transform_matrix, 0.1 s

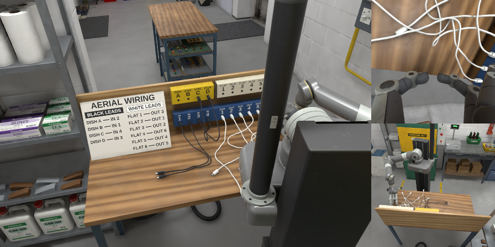R 530 -85 95, 26 16 -95, 83 47 31, 17, tips 0 -21 157, 30 124 157, 0 19 160, -30 125 157. Base. Camera -558 301 944, 80 7 -59, 5 -100 -4
matrix: -0.492 0.830 0.263 0.530 0.871 0.466 0.156 -0.085 0.007 0.306 -0.952 0.095; gripper: 0.017; thumb: 0.000 -0.021 0.157; index: 0.030 0.124 0.157; middle: 0.000 0.019 0.160; ring: -0.030 0.125 0.157
base: 0.000 0.000 0.000

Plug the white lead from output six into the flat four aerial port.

matrix: -0.215 0.959 0.184 0.496 0.977 0.210 0.046 -0.087 0.005 0.189 -0.982 0.092; index: 0.030 0.125 0.157
